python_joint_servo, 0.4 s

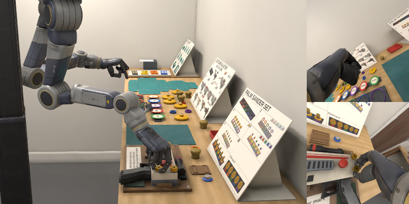R joints 73 -15 -29 101 -9 -52 3, 343 -410 62, 0 1 -100, 68 -74 -1, 15, tips 16 33 124, 24 65 125, 6 62 124, -9 40 59, -21 40 53. L joints 21 -21 20 112 80 -56 -78, 409 276 220, 62 -16 -76, -74 20 -64, 0, tips 21 -44 80, 17 -48 124, 6 -44 74, -10 -40 66, -22 -39 59. Torso joints 796. Base. Camera -38 -1516 614, 30 91 -27, 95 -31 1
right.servo_j([1.276, -0.256, -0.502, 1.769, -0.152, -0.908, 0.057])
right.gripper.move(0.015)
right.move_thumb(0.016, 0.033, 0.124)
right.move_index(0.024, 0.065, 0.125)
right.move_middle(0.006, 0.062, 0.124)
right.move_ring(-0.009, 0.040, 0.059)
right.move_little(-0.021, 0.040, 0.053)
left.servo_j([0.362, -0.362, 0.354, 1.963, 1.390, -0.981, -1.361])
left.gripper.move(0.000)
left.move_thumb(0.021, -0.044, 0.080)
left.move_index(0.017, -0.048, 0.124)
left.move_middle(0.006, -0.044, 0.074)
left.move_ring(-0.010, -0.040, 0.066)
left.move_little(-0.022, -0.039, 0.059)
torso.move(0.796)
base.move(0.000, 0.000, 0.000)

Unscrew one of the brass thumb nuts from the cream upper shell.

right.servo_j([1.173, -0.101, -0.212, 1.675, 0.496, -1.166, -0.953])
right.gripper.move(0.001)
right.move_thumb(0.017, 0.053, 0.116)
right.move_index(0.022, 0.053, 0.122)
right.move_middle(0.006, 0.055, 0.121)
right.move_ring(-0.010, 0.042, 0.057)
right.move_little(-0.021, 0.041, 0.051)
left.move_thumb(0.021, -0.044, 0.081)
left.move_index(0.017, -0.048, 0.125)
left.move_middle(0.006, -0.044, 0.075)
left.move_little(-0.022, -0.039, 0.060)
